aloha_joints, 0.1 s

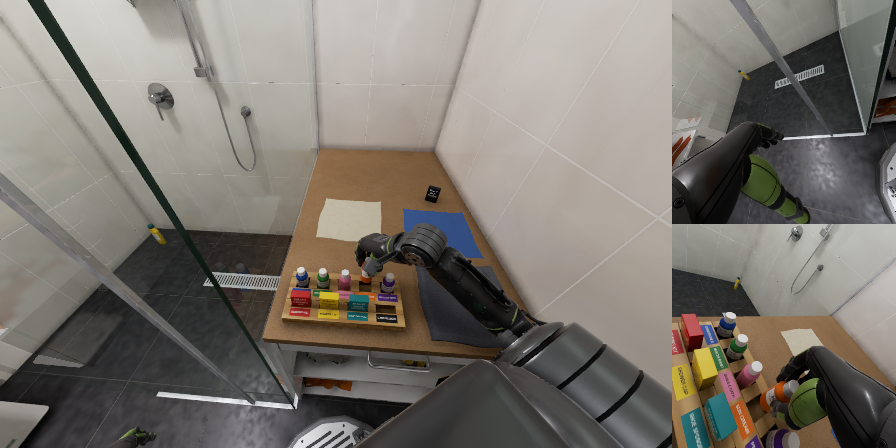R joints -2 43 3 137 35 -85 27, 388 -280 932, 7 4 -100, 100 4 8, 25, tips 16 26 124, 21 65 125, 4 68 126, -12 61 122, -28 63 109. L joints -30 42 -3 120 22 -58 26, 280 321 724, -17 0 -99, -99 0 17, 96, tips 15 12 123, 21 -106 124, 4 -106 125, -13 -107 122, -28 -104 102. Torso joints 445. Base. Head -27 42. Camera 94 -38 1421, 66 -34 -67, -45 -89 0
[-0.524, 0.733, -0.045, 2.100, 0.391, -1.009, 0.447, 1.00, 0.015, 0.012, 0.123, 0.021, -0.106, 0.124, 0.004, -0.106, 0.125, -0.013, -0.107, 0.122, -0.028, -0.104, 0.102, -0.038, 0.750, 0.055, 2.394, 0.615, -1.483, 0.479, 0.26, 0.016, 0.026, 0.124, 0.021, 0.065, 0.125, 0.004, 0.068, 0.126, -0.012, 0.061, 0.122, -0.028, 0.063, 0.109, 0.445, 0.000, 0.000, 0.000, -0.471, 0.732]

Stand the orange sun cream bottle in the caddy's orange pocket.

[-0.524, 0.733, -0.045, 2.100, 0.391, -1.009, 0.447, 1.00, 0.015, 0.012, 0.123, 0.021, -0.106, 0.124, 0.004, -0.106, 0.125, -0.013, -0.107, 0.122, -0.028, -0.104, 0.102, -0.100, 0.731, 0.046, 2.395, 0.570, -1.434, 0.470, 0.11, 0.016, 0.037, 0.121, 0.021, 0.060, 0.124, 0.004, 0.062, 0.124, -0.013, 0.060, 0.122, -0.028, 0.063, 0.109, 0.445, 0.000, 0.000, 0.000, -0.474, 0.730]
